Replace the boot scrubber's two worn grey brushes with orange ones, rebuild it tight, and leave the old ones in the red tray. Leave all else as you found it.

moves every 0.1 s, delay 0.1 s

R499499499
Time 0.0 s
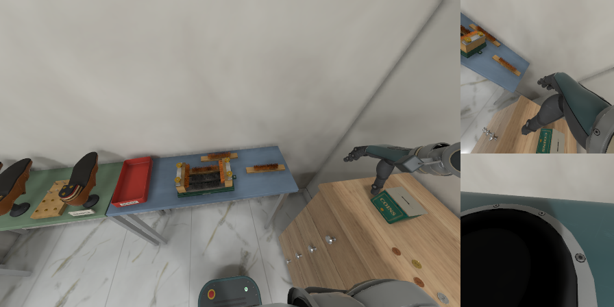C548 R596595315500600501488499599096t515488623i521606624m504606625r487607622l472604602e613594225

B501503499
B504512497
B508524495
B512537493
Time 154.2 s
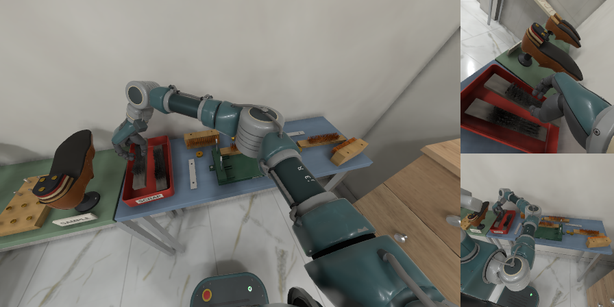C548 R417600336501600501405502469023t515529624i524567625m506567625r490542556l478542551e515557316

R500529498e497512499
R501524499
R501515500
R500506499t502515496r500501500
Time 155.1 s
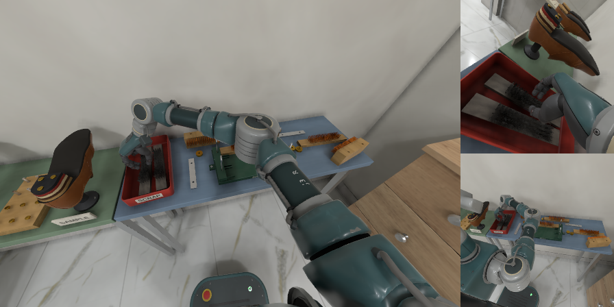C548 R417611336503600502405503469023t516529624i524567625m506567625r490543556l478542551e514561315

Rt500499500i500501500m500501500
R500499499t500499500i500502500m500502500
Rt500499500i500503500m500503500
Rt500498500i500503500m500503500
Rt500497500
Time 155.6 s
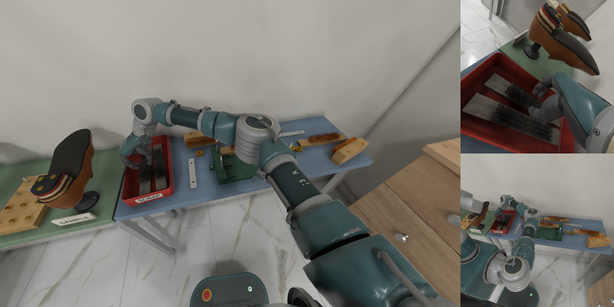C548 R417611336503600502405503469028t515526624i524569625m506569625r490543556l478542551e514561316

Rt500496500r500499502l500499501
Rt500496500i500501500m500501500r500500504l500498505
Rm500501500r500499504l500499504
Ri500501500r500498506l501498504
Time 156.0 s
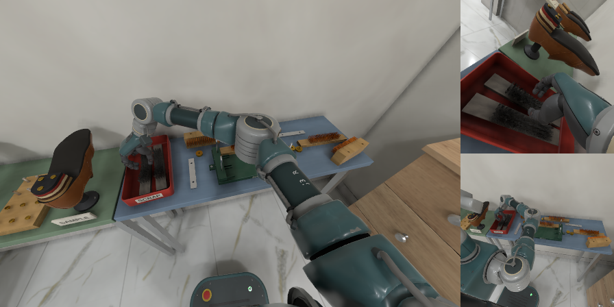C548 R417611336503600502405503469034t515522624i524571625m507571625r490542558l478540552e514561316

Rr500498505l501499504
Rr500498503
Rr500500502
R500495499
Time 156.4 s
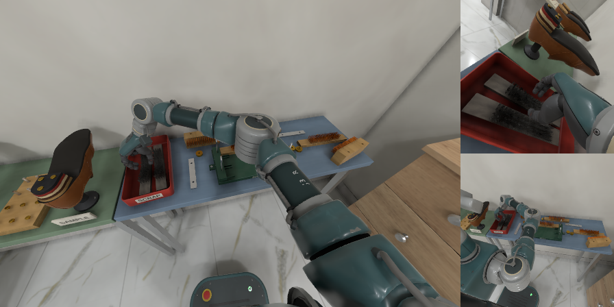C548 R417611336503600502405503469036t515522624i524572625m507572625r490540564l479539558e514561316

R500486499
R501479500500501500500l500500501
R504477501500502500500m500501500
R516479507500506501500r500500501
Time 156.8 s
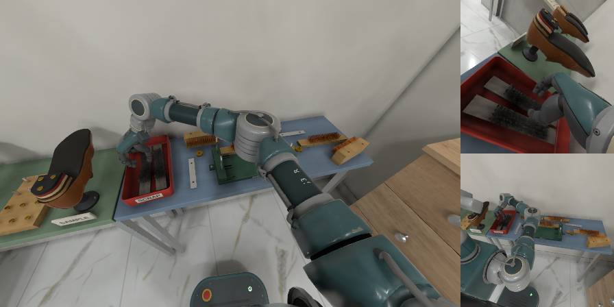C548 R417606336503600502405503469036t515521624i524572625m507572625r490540565l479539559e514559316

R533483514500513501500e539488510
R548487523501520501500e554487511
R556490526501523500500e559487507
R559494527500524500500e560489502
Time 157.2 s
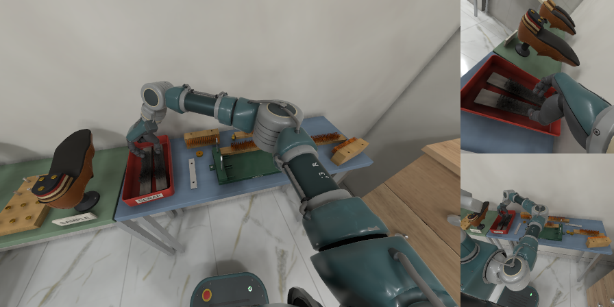C548 R429599342502600502401502486037t515521624i524572625m507573625r490540566l479539559e528554319

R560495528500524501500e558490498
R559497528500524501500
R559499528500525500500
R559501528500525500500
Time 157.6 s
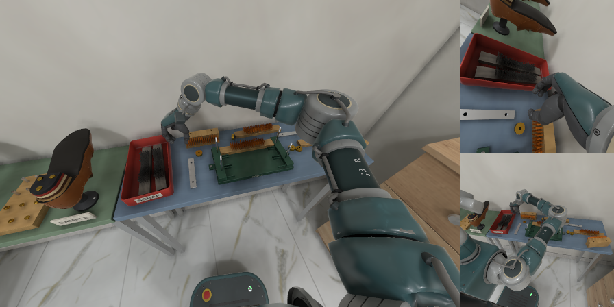C548 R453596354501600502402501521037t515521624i524572625m507573625r490540566l479539559e552549319

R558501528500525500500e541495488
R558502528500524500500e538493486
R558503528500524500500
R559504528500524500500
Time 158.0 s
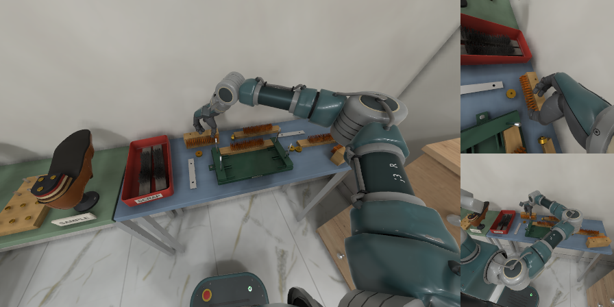C548 R478597366501600501416500554037t515521624i524572625m507573625r490540566l479539559e570548314

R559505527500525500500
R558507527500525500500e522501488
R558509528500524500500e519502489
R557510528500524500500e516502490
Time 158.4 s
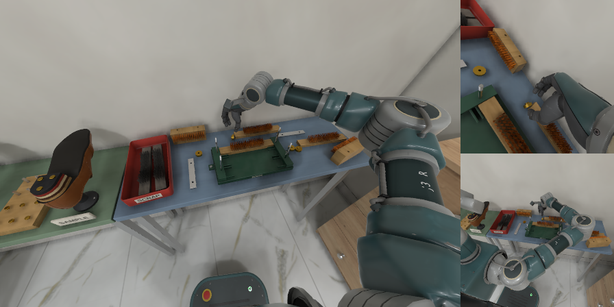C548 R502599379500600500440500580037t515521624i524572625m507573625r490540566l479539559e582547308

R556512527500523499500
R548512522500520499500
R535509516501515500500
R519505509501509500500
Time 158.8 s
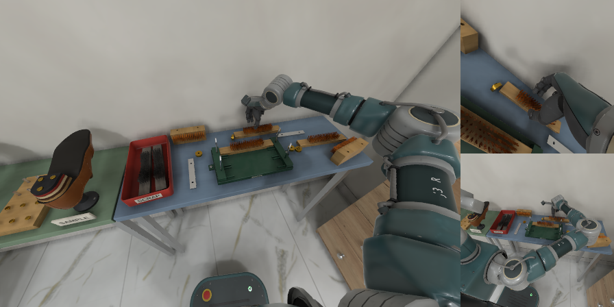C548 R525605390500600499469500595037t515521624i524572625m507573625r490540566l479539559e588549305

R507502503
hold
R499499499
hold
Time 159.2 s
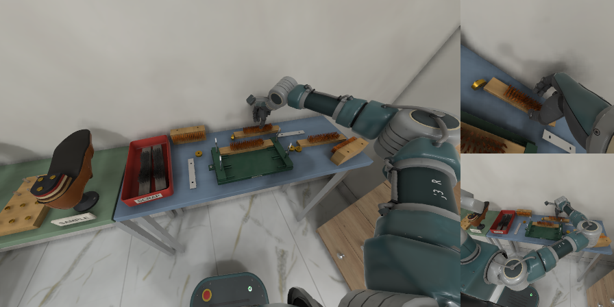C548 R530606393499600500476500597037t515521624i524572625m507573625r490540566l479539559e589550304

R499502499
R499507499
R499512499
R499513499
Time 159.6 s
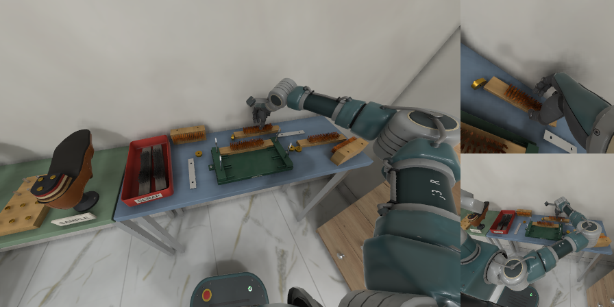C548 R530608393499600500476500597037t515521624i524572625m507573625r490540566l479539559e589551304

R499510498
hold
hold
hold
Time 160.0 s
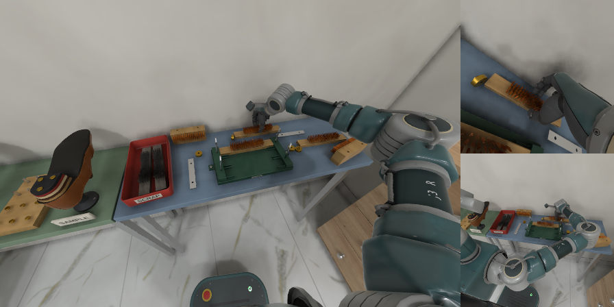C548 R530612393499600500476500597037t515521624i524572625m507573625r490540566l479539559e588553304

hold
hold
R499499500
hold
R498500499
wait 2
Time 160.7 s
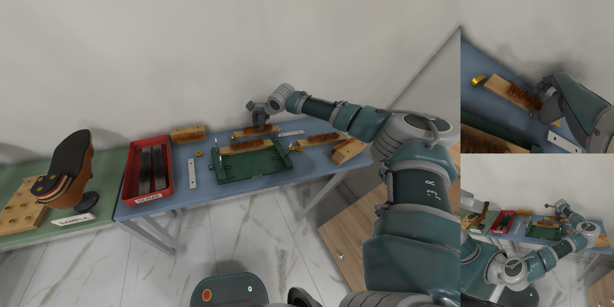C548 R530612393499600500476500597037t515521624i524572625m507573625r490540566l479539559e588553304

R499499499t500503500i500498500m500498500
Rt500508500i500493500m500492500
Rt500511500i500489500m500489500
R499499499501499500500t500505499i500499500m500498500
Rt501510497i499498499m499498498r500500497l500501498
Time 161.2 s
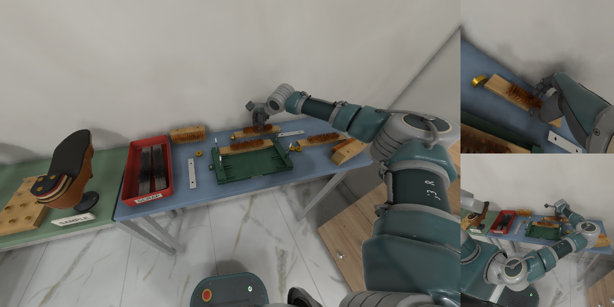C548 R530612393499600500476500597025t515527625i524567625m507567625r490540566l479539559e588553304

Rt502518494i499495498m499495497l501500497
Ri499492498m499492497r500500497l501501497
R499497499t501516495i499490497m500490497r500500497l501501498
R499487499i499489497l500500498
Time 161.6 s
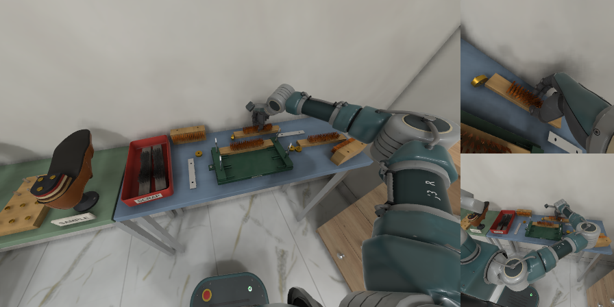C548 R530612393499600501475499597023t516530623i524568625m506568625r491540563l479539557e588553304

R499473497m500491497r500500497l500500498e501488499
R497458490501500500500i499490498l500500498e506479494
R494449480503500499500t501517495r499500497l500501498
R490448469504500499500
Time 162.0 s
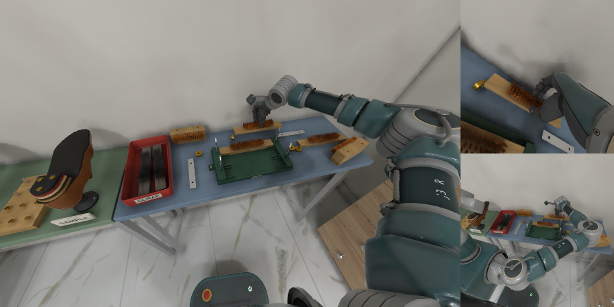C548 R530602391499600501475498597023t515529624i524567625m506567625r491540560l479540554e590548303

R487452460505500500500r500501498l500501498
R486459453506500500500
R485465449507500499500
R483473445507500499500r500501499l500501499e515489482
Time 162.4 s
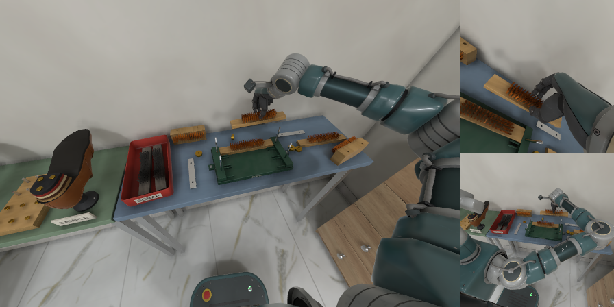C548 R526583377500600509475491597023t515529624i524567625m506567625r490541557l478541552e597541296

R482481443507500499500e513491484
R484494448506500500500e510497488
R487508458505500500500r499501499e506503493
R492523476
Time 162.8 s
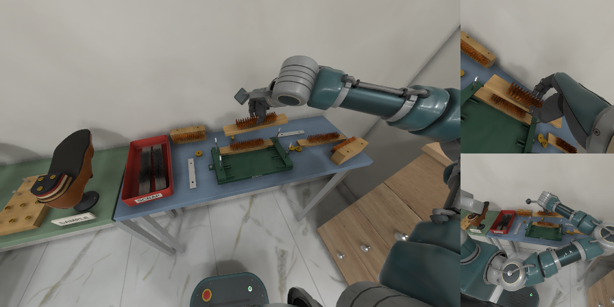C548 R520575355501598520476481595023t515529624i524567625m506567625r490542556l478542551e602538290

R496533490
R499538498
R499537498
R499534498
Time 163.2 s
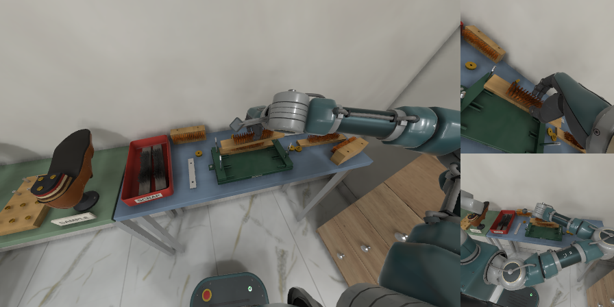C548 R518587349501598522476479595023t515529624i524567625m506567625r490542556l478542551e603543290

R499529498e501510501
R499518499
hold
hold
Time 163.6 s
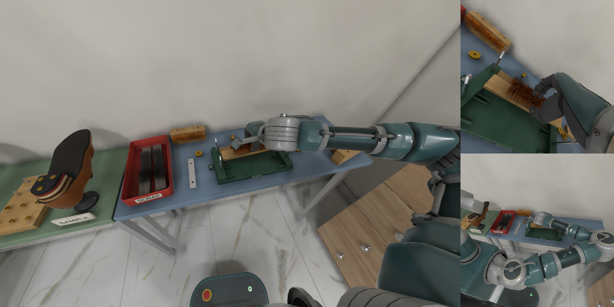C548 R518599349501598522475479595023t515529624i524567625m506567625r490542556l478542551e603547291

hold
R500501498502500501500
R500504497503500501500
R500507497502500501500
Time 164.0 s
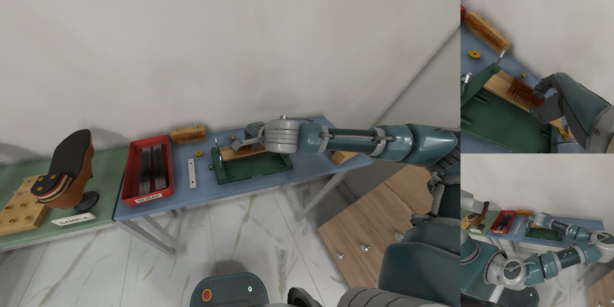C548 R518600349500597523476478594023t515529624i524567625m506567625r490542556l478542551e603548291

R499507498
R497506499500500501500
R497504499
R498504499500500503500
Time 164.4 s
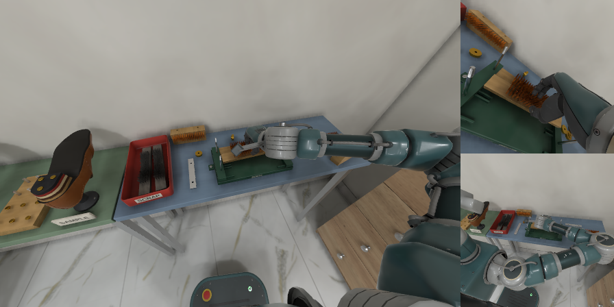C548 R517603349499597524476476594023t515529624i524567625m506567625r490542556l478542551e604550290

R501507499499500505500
R502507498499500504500
R501505497500500502500
R501502495500500501500
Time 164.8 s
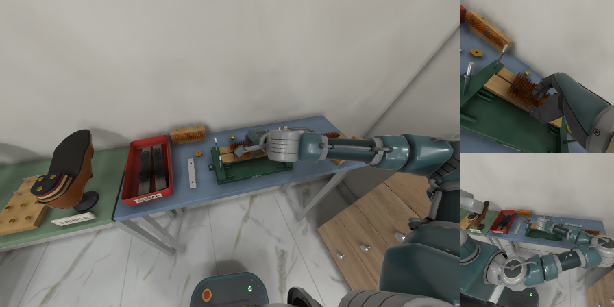C548 R518606349494597523477476594023t515529624i524567625m506567625r490542556l478542551e605552289

R501502494498500500500
R500502498494500499500
R498502503489500497500
R498502505487500497500
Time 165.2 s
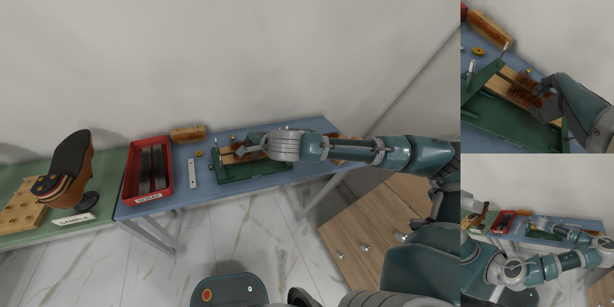C548 R518607348494598518477481596023t515529624i524567625m506567625r490542556l478542551e605552288

R498501505489500497500
R498500503494500498500
hold
R499499499
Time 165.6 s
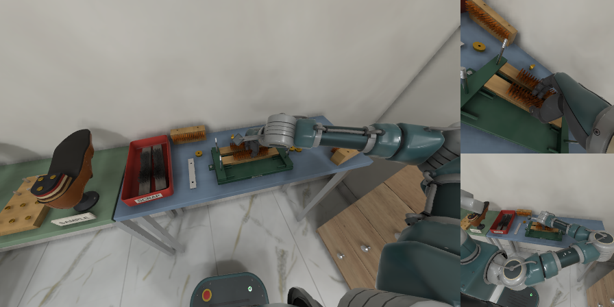C548 R518608349498600505477494597023t515529624i524567625m506567625r490542556l478542551e602549292

hold
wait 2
Rt501508498i499495499m500496499
Rt501500500i500499500m500499500
Rt500499500i500501500m500501500
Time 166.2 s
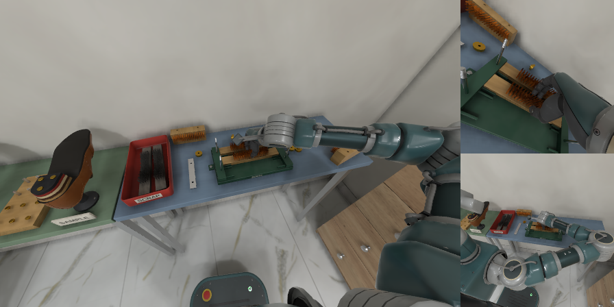C548 R518608349498600505477494597023t515529624i524567625m506567625r490542556l478542551e602549292

Rt500499500i500502500m500502500
Rt500499500i500502500
hold
R500497498
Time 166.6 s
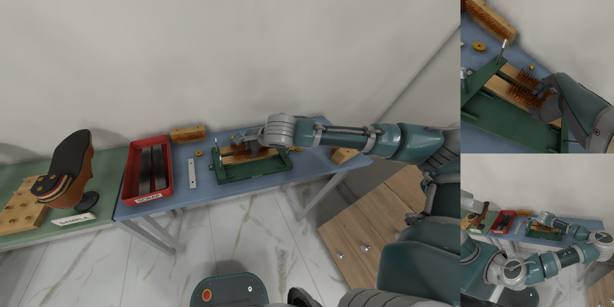C548 R518607349498600505477494597028t515527624i524569626m506569625r490542556l478542551e602549292

R500493498
R499487498e501491498
R499480499
R499481499t500499500r500498503l500499501
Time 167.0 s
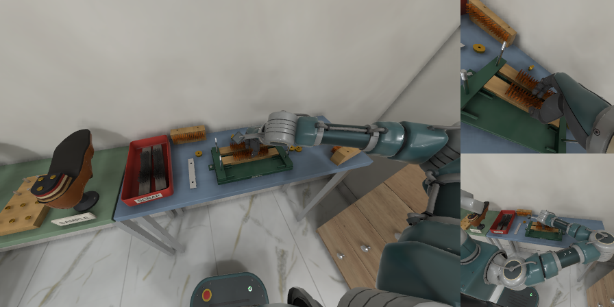C548 R518605349498600505477494597028t515526624i524570626m506570625r490542556l478542551e602548292

R499489499499500500500t500498500r500498506l501498505
Rr500499505l500498503
Rr500500503l501498505
Rr500500502l501499504
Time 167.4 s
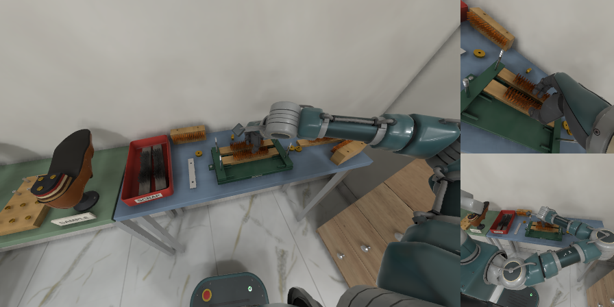C548 R518600349498600505477495597030t515525624i524570626m506570625r490540561l478540554e602545292

Rr500500502
Rr500500502
R499500499r500500502l500500502
Rr500500502
Rr500500502
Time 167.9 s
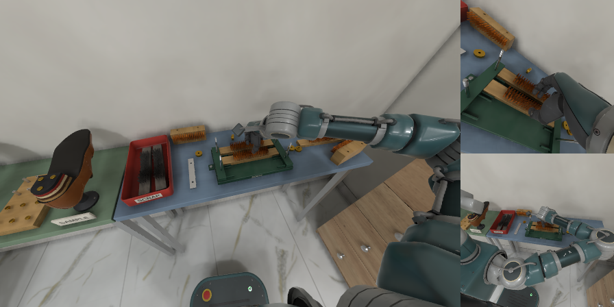C548 R518600349498600504477495597030t515525624i524570626m506570625r490541564l479539559e602545292

hold
hold
R508491502t500496500i499503500m500503500
R519482506
R534472511500501500500
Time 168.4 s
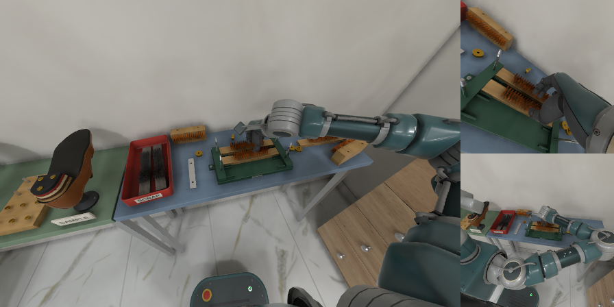C548 R520598350498600504477495597034t515523624i524571626m506571625r490541566l479539560e603545291

R545468515i500501500
R555472518499501499500
R560480520499501499500e517500472
R562492521499501499500
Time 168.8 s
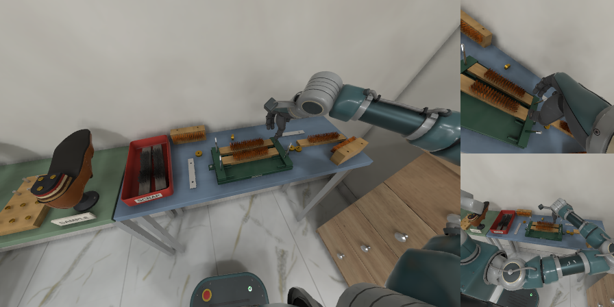C548 R540587357498600504478496597037t515521624i523573626m507573625r490541566l479539560e610544281

R562501521
R561512520499502499500
R560518520
R559524519
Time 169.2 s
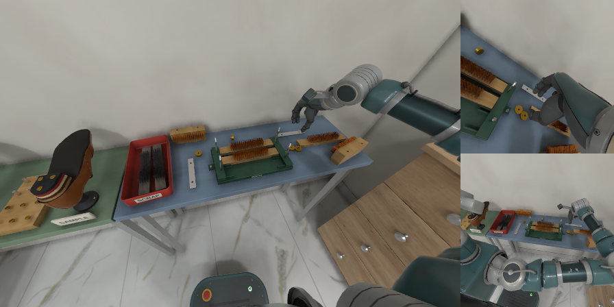C548 R566588366499600502480498598037t515521624i523573626m507573625r490541566l479539560e615547272

R558527519500501499500
R557529518e499504503
R554528517500501499500
R544523514500501499500
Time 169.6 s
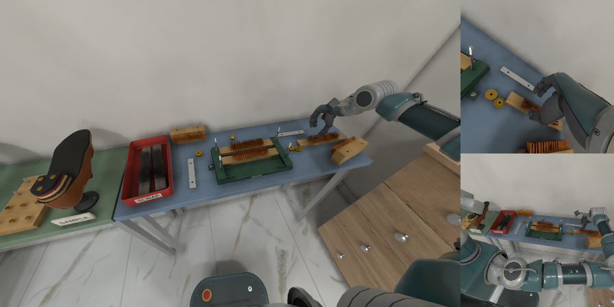C548 R590600375499600501481499598037t515521624i523573626m507573625r490541566l479539560e616550270

R531517510500501499500
R516508505
hold
hold
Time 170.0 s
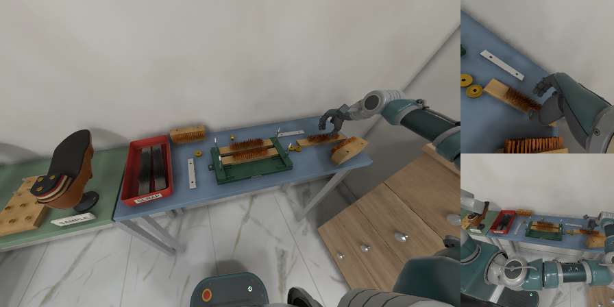C548 R602607379499600501482499598037t515521624i523573626m507573625r490541566l479539560e615552273

hold
R499499499
hold
R499502499
R500507498500498500500
R501511498
